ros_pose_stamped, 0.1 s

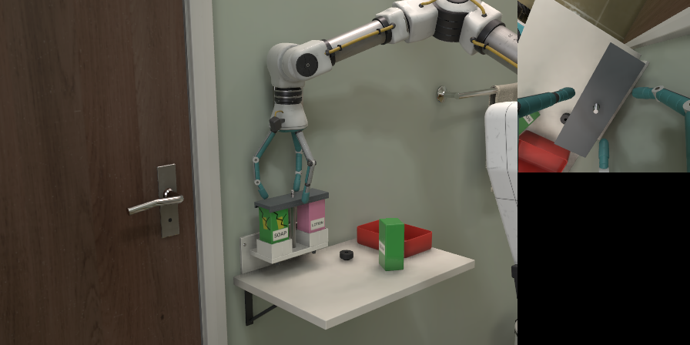R 568 146 981, 2 0 -100, 100 6 2, 92, tips 0 -53 200, 45 26 199, -45 26 199. Camera -567 992 1351, 81 -55 -22, -57 -82 -3
pose: {position: {x: 0.5681, y: 0.1461, z: 0.9811}, orientation: {x: 0.686, y: 0.728, z: 0.010, w: 0.008}}
gripper: {position: 0.0919}
thumb: {thumb_x: 0.0000, thumb_y: -0.0528, thumb_z: 0.1998}
index: {index_x: 0.0453, index_y: 0.0259, index_z: 0.1992}
middle: {middle_x: -0.0451, middle_y: 0.0263, middle_z: 0.1990}

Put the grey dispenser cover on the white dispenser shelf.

pose: {position: {x: 0.5685, y: 0.1459, z: 0.9731}, orientation: {x: 0.686, y: 0.728, z: 0.011, w: 0.010}}
gripper: {position: 0.0924}
index: {index_x: 0.0456, index_y: 0.0260, index_z: 0.1992}
middle: {middle_x: -0.0453, middle_y: 0.0265, middle_z: 0.1990}
